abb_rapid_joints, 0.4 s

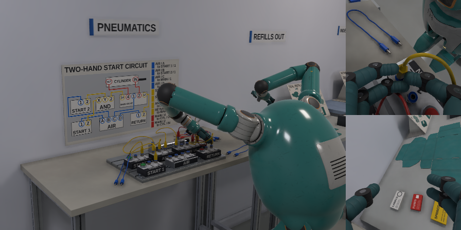R joints 158 87 -121 139 63 -113 -121, 454 -388 1075, 48 -75 -45, -87 -35 -35, 71, tips 0 -45 144, 12 43 145, -12 43 145. L joints 133 71 -118 106 -16 65 170, 380 99 930, -52 -58 -63, -79 60 10, 0, tips 0 9 131, 12 -14 132, -12 1 128. Torso joints 392. Base. Camera -859 1369 1489, 75 -62 -24, -63 -77 2
T_ROB_R: MoveAbsJ [158.3,86.7,-120.9,139.2,63.4,-112.5,-120.6], vmax, fine, tool0;
T_ROB_R: g_MoveTo 70.7;
T_ROB_R: Set_thumb [0.0,-44.7,143.8];
T_ROB_R: Set_index [11.5,43.1,145.5];
T_ROB_R: Set_middle [-11.5,43.1,145.3];
T_ROB_L: MoveAbsJ [132.7,71.1,-118.5,106.4,-15.7,65.0,170.1], vmax, fine, tool0;
T_ROB_L: g_MoveTo 0.0;
T_ROB_L: Set_thumb [0.0,9.4,130.6];
T_ROB_L: Set_index [11.5,-13.7,132.5];
T_ROB_L: Set_middle [-11.5,1.2,127.8];
Set_torso [392.5];
Set_base [0.0,0.0,0.0];

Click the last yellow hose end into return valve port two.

T_ROB_R: g_MoveTo 70.8;
T_ROB_R: Set_thumb [0.0,-44.5,143.8];
T_ROB_R: Set_index [11.5,42.8,145.7];
T_ROB_R: Set_middle [-11.5,43.6,145.7];
T_ROB_L: MoveAbsJ [132.3,70.9,-118.6,106.4,-16.0,64.6,169.9], vmax, fine, tool0;
T_ROB_L: Set_thumb [0.0,-7.7,117.6];
T_ROB_L: Set_index [11.5,5.7,122.1];
T_ROB_L: Set_middle [-11.5,7.9,123.2];
